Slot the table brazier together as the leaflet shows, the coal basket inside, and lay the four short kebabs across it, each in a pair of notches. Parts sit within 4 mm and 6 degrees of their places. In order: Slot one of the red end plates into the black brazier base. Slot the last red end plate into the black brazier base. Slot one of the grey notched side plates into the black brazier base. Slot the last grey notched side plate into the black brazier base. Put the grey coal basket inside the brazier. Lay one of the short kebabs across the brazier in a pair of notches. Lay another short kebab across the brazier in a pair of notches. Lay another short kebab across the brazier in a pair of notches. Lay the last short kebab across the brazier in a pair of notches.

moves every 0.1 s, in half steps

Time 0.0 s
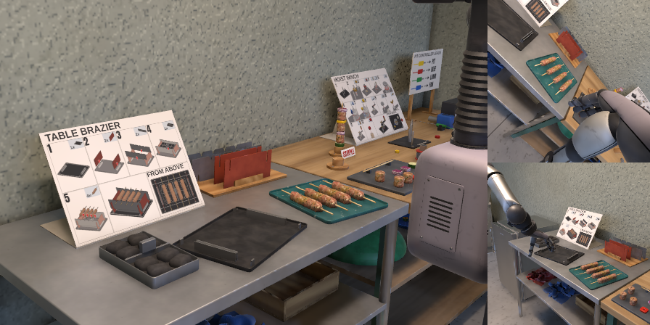C517 R645592591500600500435500576080t513490603i518589604m503589605r489590602e618513527

R498498499
hold
Ri501500500r500491501
Rm501500500r500464495
Ri502500500m502500500r502446473
Rr502455456
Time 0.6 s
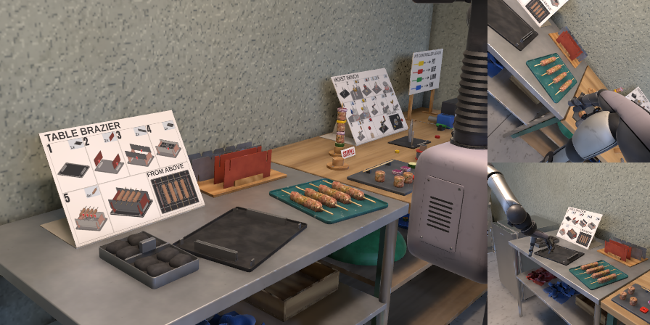C517 R645592591500600500435500576080t513490603i519589604m504589605r489556597e618513527

Rr502478459
Rr501496477
hold
Rr500500497
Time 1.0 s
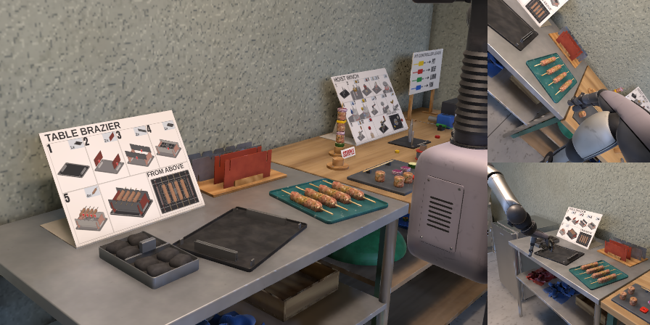C517 R645592591500600500435500576080t513489603i520589604m505589605r492534557e618513527

B501498502
B503491509
B506483518
B509474527
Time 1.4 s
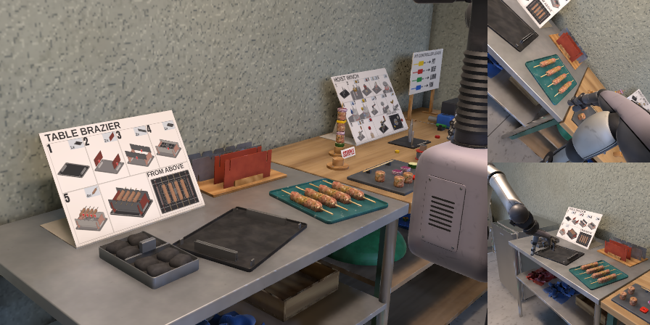C517 R643592593500600500434500575080t513489603i520589604m505589605r491534555e619513531

B513466536
B516458544
B519452551
B521447557
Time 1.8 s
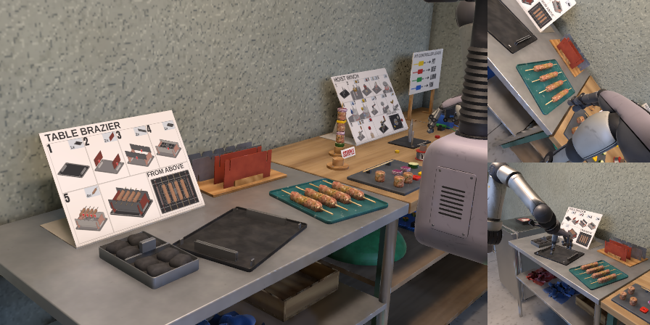C517 R636592615500600500424500566080t513489603i520589604m505589605r491534555e619513548

B523442561
B525438565
B527436568
B527435570
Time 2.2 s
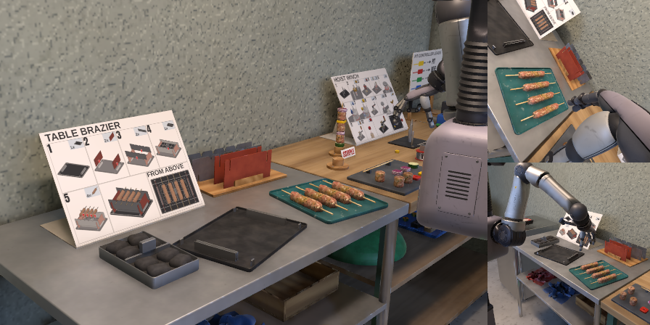C517 R619592643500600500413500550080t513489603i520589604m505589605r491534555e616513575

B527435570
B526436569
B526438567
B524441564
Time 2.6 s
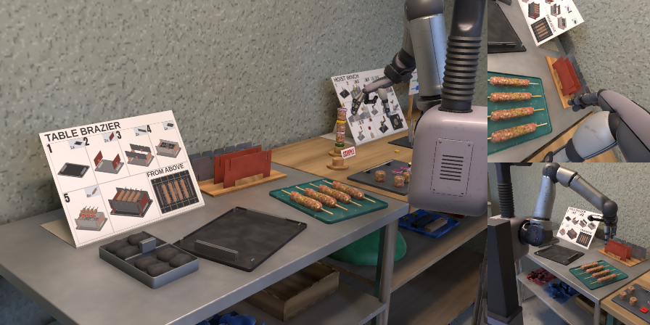C517 R596592670500600500405500531080t513489603i520589604m505589605r491534555e606513601

B522445559
B519450553
B517456546
B514464538
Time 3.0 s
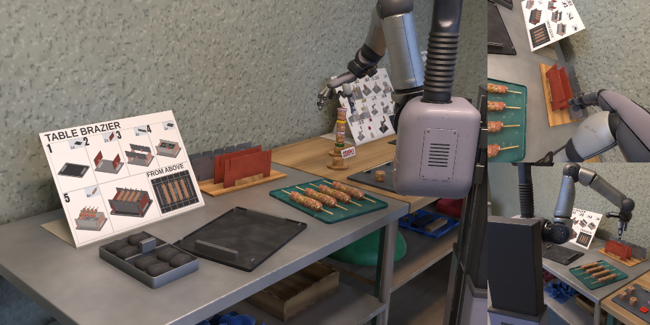C517 R573592687500600500401500515080t513489603i520589604m505589605r491534555e595513621

B511472530
B507480522
B504488513
hold
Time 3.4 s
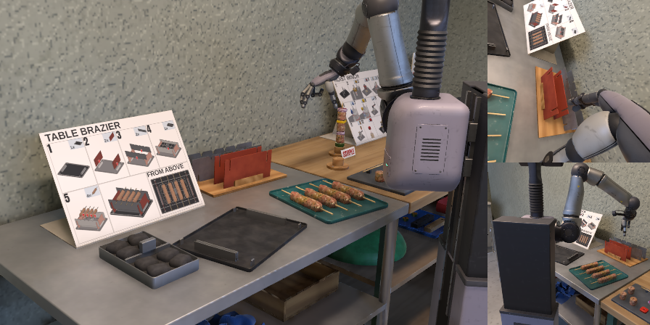C517 R563592692500600500400500509080t513489603i520589604m505589605r491534555e589513628

hold
hold
hold
hold
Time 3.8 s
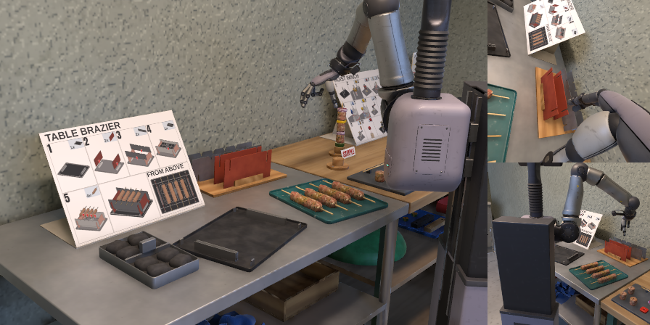C517 R563592692500600500400500508080t513489603i520589604m505589605r491534555e589513629

hold
hold
hold
R479510498503508499500t500506501i500491501m500493500e471508492
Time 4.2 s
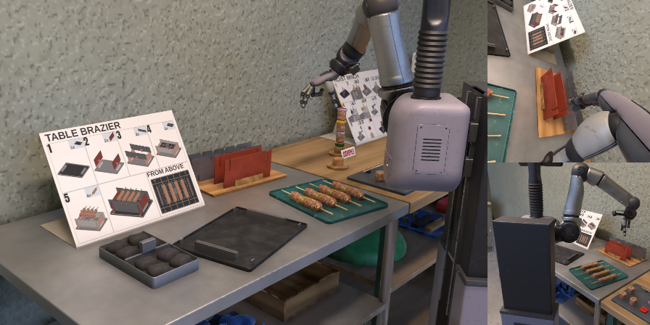C517 R563592692500600500400500508080t513489603i520589604m505589605r491534555e589513629

R454524496505518498500t500512501i500485501m500488500e437518480
R422544495509530495500m500488500e395536462
R397558493514540493500t500512500i500489500m500488500e385548449
R379570492517546492500t500512500i500489500m500488500e393554446
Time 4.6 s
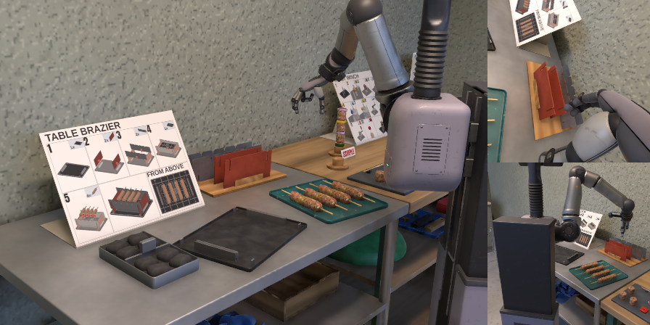C517 R553598693503600504403502522061t513502604i520574605m505576605r491534555e576518624

R371576491517552492500t500514500i500488500m500488500e406558445
R367578491518554493500t500513500i500488500m500488500e409570444
R364578492518556493500t500511500i500495500m500488500e415574451
R363580489518554493500t500509500i500495500m500495500e425572466
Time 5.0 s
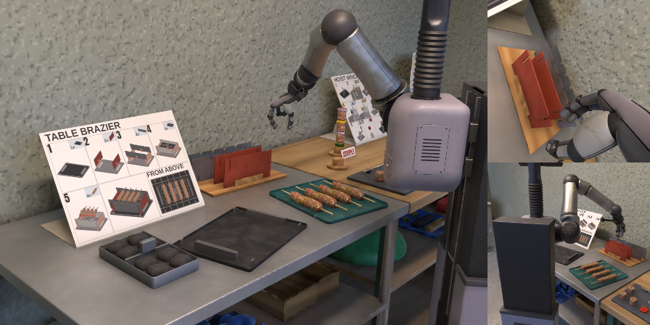C517 R532611692511599511414504550032t513517604i520560606m505562605r491534555e560529615

R365576490518552494500t500503500i500496500m500495500e424588465
R379570492517546496500t500503500e424604463
R400562494514538497500t501507499i500495499m500494499e433610463
R433550493511524500500t500501500i500499500m500499500e455582479
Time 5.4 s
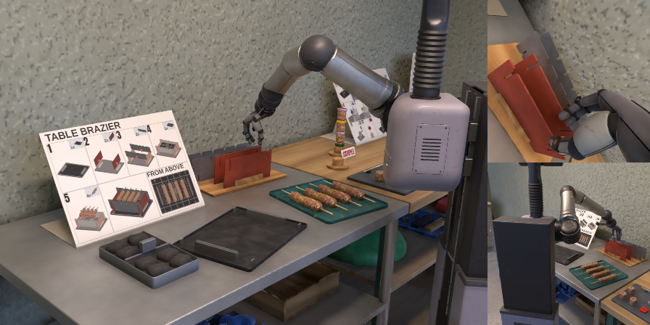C517 R514622692518597515429502570023t513521605i520557606m505557605r491534555e547545609

R465538496506512501500e476546494
R488522497e490518502
Ri500501500e498504506
hold
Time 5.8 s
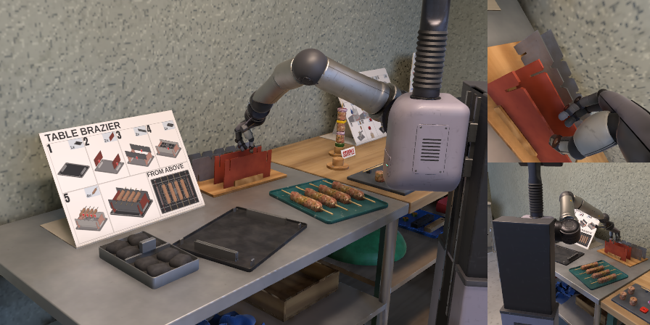C517 R507628692520597517435500576021t513522604i520556605m505557605r491534555e544551608

hold
hold
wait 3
R503496497
hold
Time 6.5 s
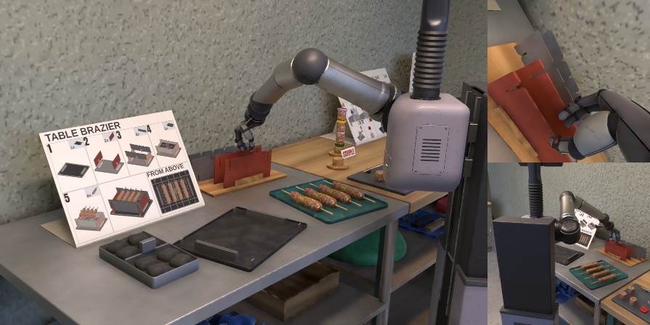C517 R507628691520597517435500576022t513522605i520557605m505557605r491534555e544550609

hold
hold
hold
R506512501500502500500e500496511
R509528504e499494523
